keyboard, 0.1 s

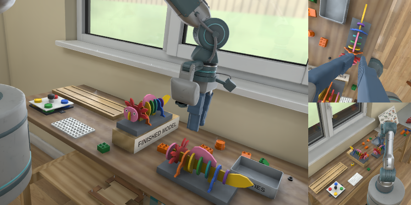R 140 288 614, -1 100 -2, -59 -2 -81, 16. Base. Camera 481, 4 35 94, 100 -10 0

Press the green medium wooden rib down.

-
